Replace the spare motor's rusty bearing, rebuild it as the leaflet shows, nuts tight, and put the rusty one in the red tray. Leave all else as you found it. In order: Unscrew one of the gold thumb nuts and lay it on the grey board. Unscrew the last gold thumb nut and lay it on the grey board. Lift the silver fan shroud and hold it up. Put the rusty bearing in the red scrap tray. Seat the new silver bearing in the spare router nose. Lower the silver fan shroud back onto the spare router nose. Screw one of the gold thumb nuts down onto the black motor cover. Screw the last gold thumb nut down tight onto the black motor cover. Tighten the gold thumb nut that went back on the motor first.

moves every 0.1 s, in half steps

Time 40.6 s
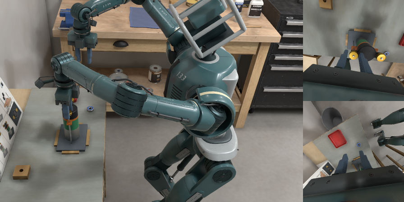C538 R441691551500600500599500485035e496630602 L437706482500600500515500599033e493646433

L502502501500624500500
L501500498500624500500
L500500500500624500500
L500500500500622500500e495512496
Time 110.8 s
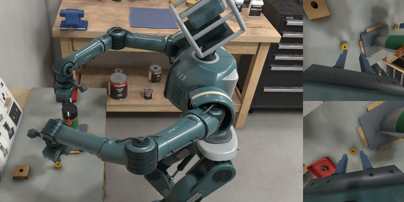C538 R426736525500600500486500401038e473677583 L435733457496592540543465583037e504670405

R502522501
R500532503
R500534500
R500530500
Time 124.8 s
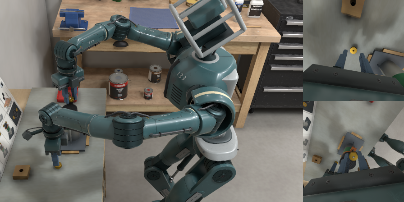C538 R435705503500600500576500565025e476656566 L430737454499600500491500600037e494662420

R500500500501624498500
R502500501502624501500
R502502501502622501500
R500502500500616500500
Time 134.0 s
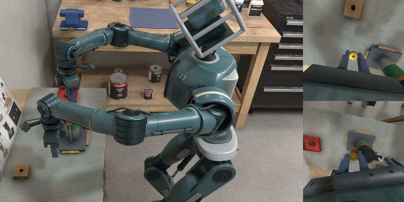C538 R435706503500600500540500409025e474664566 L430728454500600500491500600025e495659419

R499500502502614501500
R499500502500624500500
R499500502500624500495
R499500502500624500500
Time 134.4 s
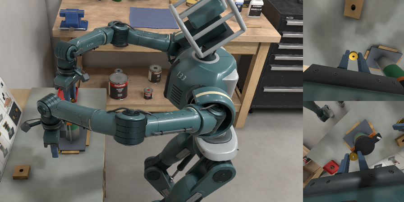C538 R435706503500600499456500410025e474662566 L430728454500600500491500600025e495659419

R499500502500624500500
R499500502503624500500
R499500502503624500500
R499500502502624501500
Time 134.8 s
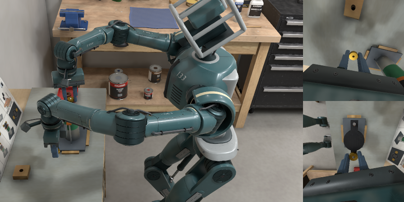C538 R435706503500600500406500467025e475661566 L430728454500600500491500600025e495659419

R499500502500624500500
R499500502500624500500
R500500503502624501500
R500500503502624501500
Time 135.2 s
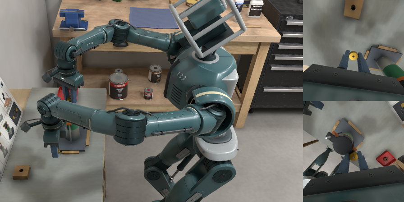C538 R435706503500600500421500561025e475660566 L430728454500600500491500600025e495659419

R502500501502624501500
R502500501502624501500
R502500501503624500500
R502500501501624498500
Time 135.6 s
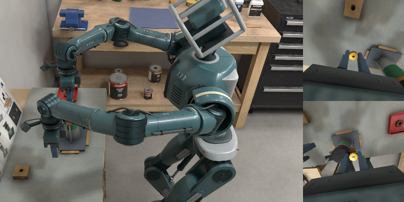C538 R435706503500600500498500600025e475659566 L430728454500600500491500600025e495659419

R502500501501624498500
R502500501502624501500
R502500501502624501500e504484498
R502500501501624498500
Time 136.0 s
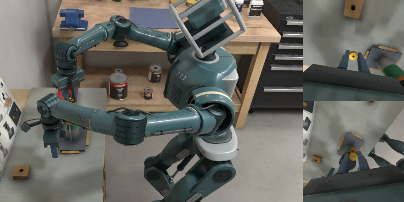C538 R435706503500600500568501573025e476656566 L430728454500600500491500600025e495659419

R500500500501624498500
R500500500501624498500
R500500500502624501500
R500500500502616501500
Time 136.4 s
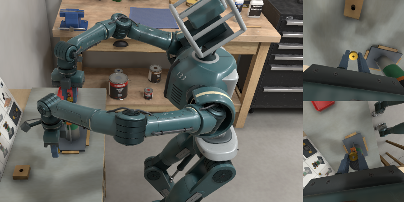C538 R435706503500600500598500483025e477654566 L430728454500600500491500600025e495659419

R500500500500576500500
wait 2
R500500500500500500500
hold
R500500500500500500515
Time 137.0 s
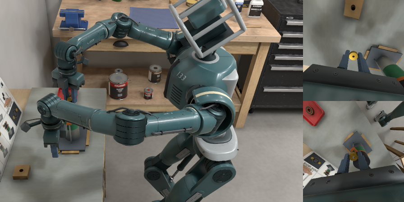C538 R435706503500600500592500461025e477653566 L430728454500600500491500600025e495659419

R500500500500500500513
hold
hold
R500498500
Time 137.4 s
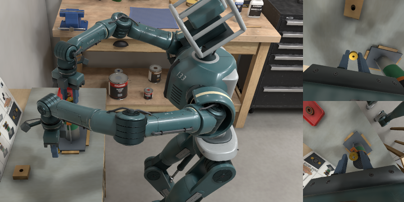C538 R435706503500600500592500461038e477653566 L430728454500600500491500600025e495659419

R500484500
R500464503500498500500
R502448510500488500500
R503442524500472500500 L500496500
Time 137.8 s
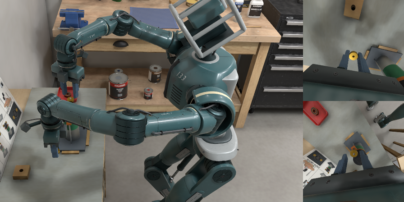C538 R435698504500600500594500466038e478650566 L430728454500600500491500600025e495659419

R506458553500438500500 L500480500
R510476583500406500500 L502460501500496500500
R512488598498390499500 L502436501500480500500
R511490600498386499500 L502416501500460500500e511456509
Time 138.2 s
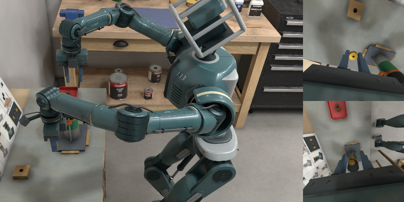C538 R437693521500600499595500531038e479648581 L430718454499600500482500598025e496656419

R512492598501384498500 L500400506500440500500e511448518
R513492597501384498500 L504394517500424500500e510446525
R512492596500384500500 L513410546500410500500e507448535
R510492589500384500500 L520434574501402498500e503452545
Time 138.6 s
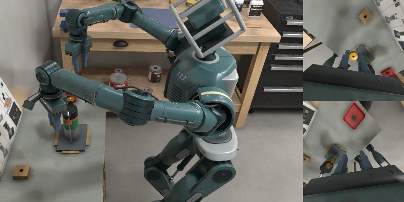C538 R439691541500600500541501591038e482652599 L432699461499600500432500573025e498645424

R509494572500384500500 L525466596501406498500
R506496551501384498500e515510537 L524488601500418500500
R502496528501384498500e507506519 L521506585500436500500
R501498511500384500500e501508508 L515512561503452500500
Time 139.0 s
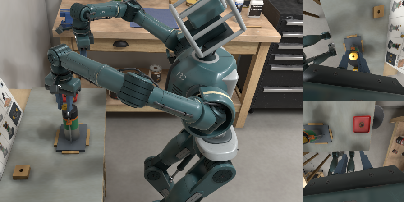C538 R440690551500600500461500592038e485654608 L436696479499600499404500528025e497638435

R500500503498386499500e503496503 L508522534503474500500
R500500500500386500500 L502528513500490500500
R500498500500384500500 L502520501
R501502498500384500500e496508499
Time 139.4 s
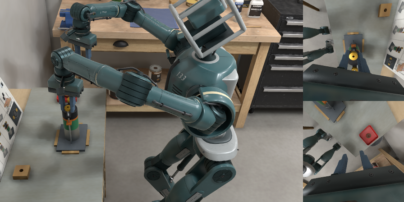C538 R440690551500600500410500543038e485655608 L437700482499600500402500520025e496638437

R500500500498384499500e501492498
R500500500498384499500
R500498500500384500500e502500501
R500502500500384500500
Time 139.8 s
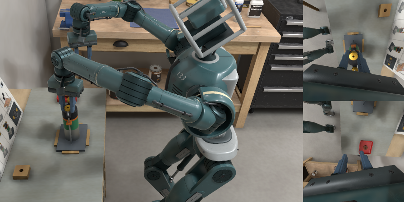C538 R440690551500600500412500453038e485655608 L437700482499600500402499520025e496638436

R500500500500384500500e500502500
R500500500498384499500e503492500
R500500500498384499500
R500498500500386500500
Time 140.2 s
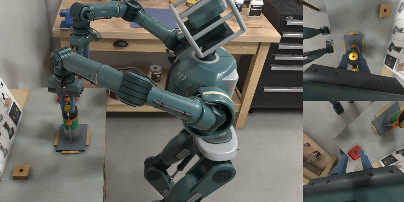C538 R441690551500600500475500403038e485654608 L437700482499600500402499520025e496638436

R500502500500386500500e497508500
R500500500500386500500
R500500500500398500500 L500500500
R500500500500418500500
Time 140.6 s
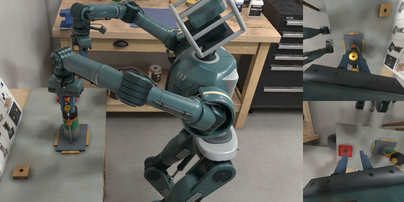C538 R440690551500600500548500412038e485656608 L437700482499600500402499520025e496638436

R500500500500452500500
hold
hold
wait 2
L498502499
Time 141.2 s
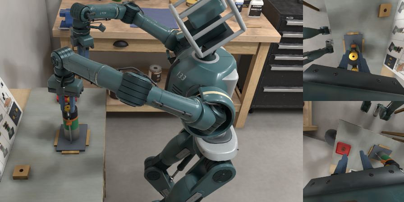C538 R440690551500600500560500420038e484657608 L437700482499600500402499520025e496638436

L497506497
L498510499
L500512500
L500512500
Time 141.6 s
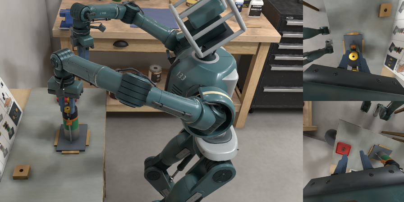C538 R440690551500600500560500420038e484657608 L437702482499600500402499520025e496639436

L500510500
L500510500
L500512500
L500512500
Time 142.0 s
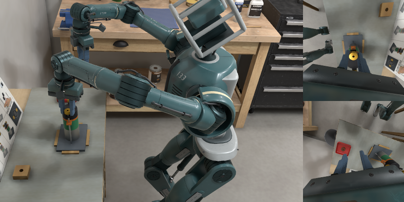C538 R440690551500600500560500420038e484657608 L437704482499600500402499520025e496640436

L500512500
L500510500
L498508499
hold
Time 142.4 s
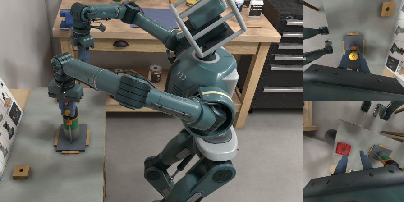C538 R441690551500600500560500420038e484657608 L437706482499600500402499520025e495640436

L500500500
hold
hold
hold
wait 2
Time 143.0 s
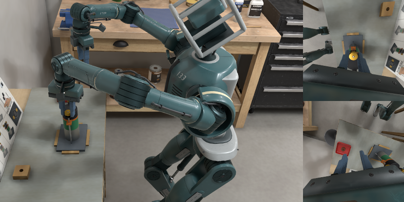C538 R440690551500600500560500420038e484657608 L437706482499600500402499520025e495640436

L498502499500546500500
L498502499500594500500
L500502500500616500500
L500502500498618499500
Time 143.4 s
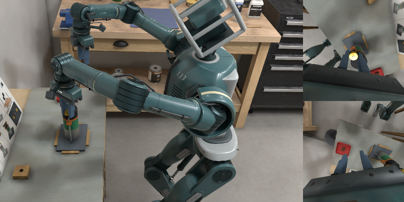C538 R441690551500600500560500420038e484657608 L437706482499600500425499566025e494643434

L500502500498618499500
L501502498498618499500e495516493
L501502498500618500500
L501502498500618500500
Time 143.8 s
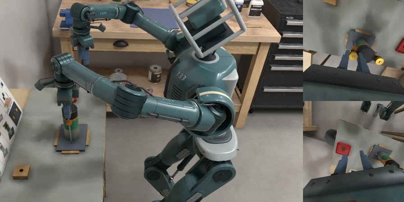C538 R440690551500600500560500420038e484657608 L437706482499600500500500600025e493647432

L501502498497618500500
L501502498497618500500
L501502498497618500500e495512496
L500502497498618499500
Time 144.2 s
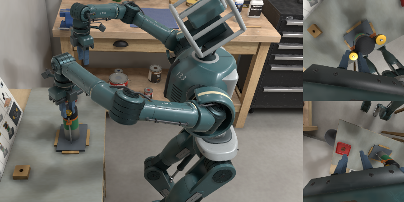C538 R440690551500600500560500420038e484657608 L437706482499600500575500566025e492651431

L500502497498618499500
L500502497499618502500
L500502497499618502500e498510496
L500502497497616500500
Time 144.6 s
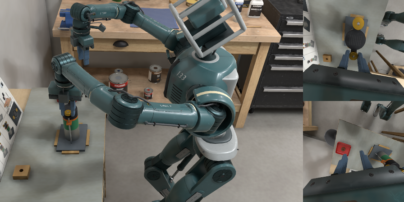C538 R440690551500600500560500420038e484657608 L437706482499600500599501488025e491654430

L500502497497616500500
L500502497498618499500
L498502499498618499500
L498502499498618499500e498508499
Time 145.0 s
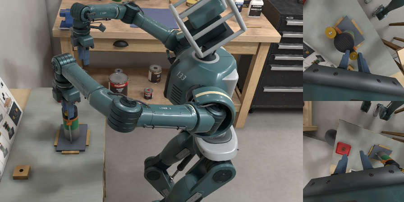C538 R441690551500600500560500420038e484657608 L437706482499600500566500424025e490657430

L498502499500618500500
L498502499499618502500
L498502499499618502500
L498502499497610500500
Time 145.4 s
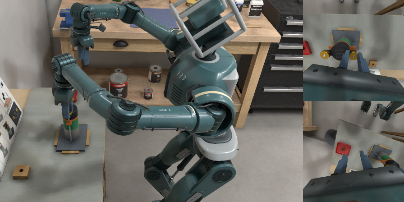C538 R441690551500600500560500420038e484657608 L437706482499600501477500403025e490659429

L497502500497570500500
L497502500500528500500
hold
hold
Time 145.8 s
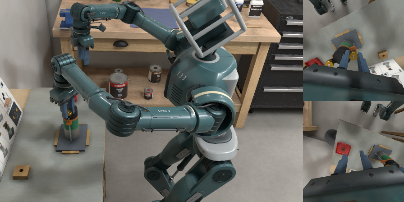C538 R441690551500600500560500420038e484657608 L437706482500600500448500415025e490660429

L497500500500450500514e503488503
L497500500500400500509
L499500502500376500500
L502498501502376501500
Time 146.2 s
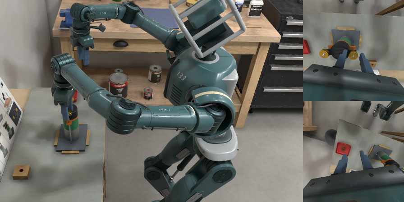C538 R440690551500600500560500420038e484657608 L437706482500600500501500400039e490658430

L502500501502376501500
L500500500502376501500
L500500500500376500500e505482504
L500500500501376498500
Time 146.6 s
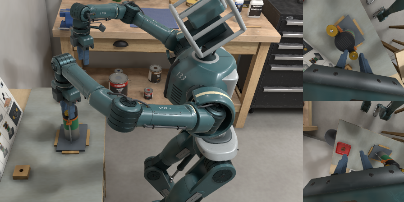C538 R440690551500600500560500420038e484657608 L437706482499600499578500437034e491655430

L500500500503376500500
L500500500502376501500
L500500500500376500500
L500500500500376500500
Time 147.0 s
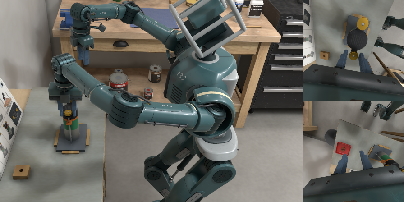C538 R440690551500600500560500420038e484657608 L437706482500600500598500521034e491653431

L498500499502376501500e506482502
L500498500502378501500
L500500500502378501500
L500500500501376498500
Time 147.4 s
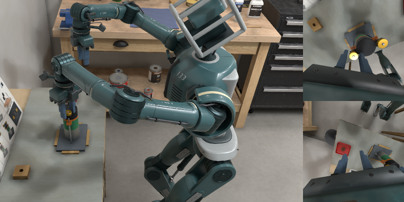C538 R441690551500600500560500420038e484657608 L437706482499600500546501589034e492649431

L500500500501376498500e506480508
L500500500500376500500
L500500500500376500500
L500500500502376501500
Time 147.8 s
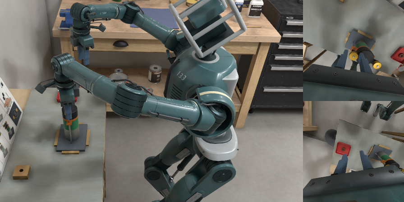C538 R441690551500600500560500420038e484657608 L437706482500600500460500592034e493646433

L498500499502376501500
L500500500500376500500e508478512
L500500500500376500500
L500498500502376501500
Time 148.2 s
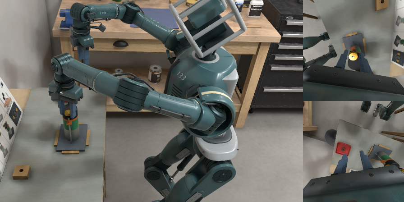C538 R440690551500600500560500420038e484657608 L437706482499600500404499527034e495641435

L501500498503376500500
L501500498501392498487e510478516
L500500500500476500500
L499498502500566500500
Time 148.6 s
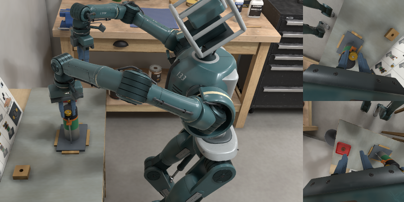C538 R440690551500600500560500420038e484657608 L437706482500600500408500462028e496638438

L498500499500614500500
L500500500500624500500
L500500500499624502495
L500500500499624502500
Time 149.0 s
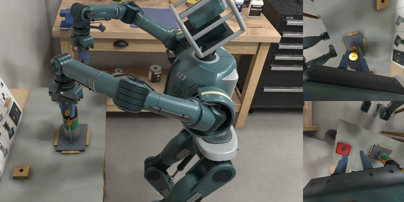C538 R440690551500600500560500420038e484657608 L437706482500600500407500538025e494643434

L500500500499624502500e494516492
L500500500498624499500
L500500500498624499500
L501500498500624500500
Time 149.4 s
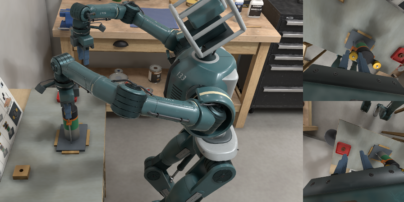C538 R440690551500600500560500420038e484657608 L437706482500600500481500598025e493647433

L501500498500624500500
L501500498497624500500e497512495
L501500498497624500500
L501500498497624500500
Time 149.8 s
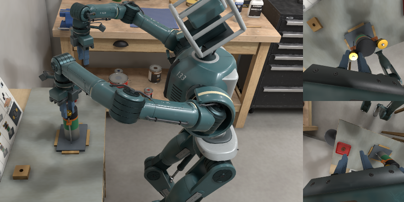C538 R440690551500600500560500420038e484657608 L437706482499600500564500576025e492650431

L501500498498624499500
L500500497498624499500
L500500497500624500500e498510496
L500500497500624500500
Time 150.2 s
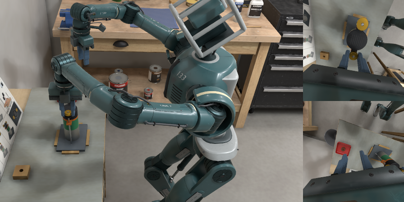C538 R441690551500600500560500420038e484657608 L437706482500600500600500498024e491654430

L500500497499624502500
L498500499499624502500
L498500499499624502500
L498500499499622502500
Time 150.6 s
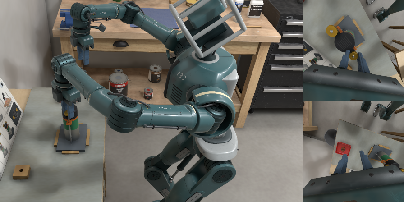C538 R441690551500600500560500420038e484657608 L437706482500600500562500421024e490657430

L498500499499624502500e498504499
L498500499499624502500
L498500499497624500500
L498500499497616500500
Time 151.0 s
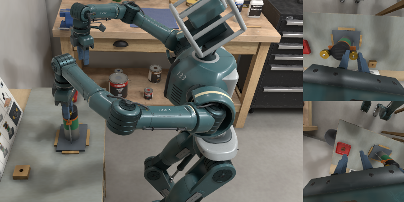C538 R441690551500600500560500420038e484657608 L437706482500600500478500402024e490658429

L498500499499574502500
L500500500500530500500
hold
hold
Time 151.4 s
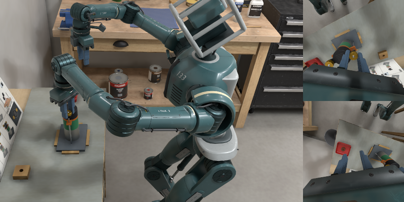C538 R441690551500600500560500420038e484657608 L437706482500600500447500415024e490660429

L499500502500450500514
L499500502500400500509
L500500500500376500500e503486503
L500500500500376500500
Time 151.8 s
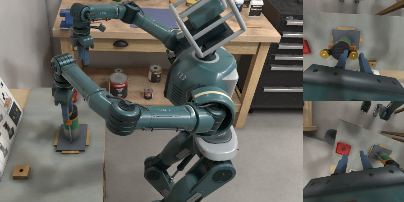C538 R440690551500600500560500420038e484657608 L437706482500600500501500400033e490658430

L500498500502376501500
L500500500503376500500
L500500500503376500500e504484501
L500500500500376500500
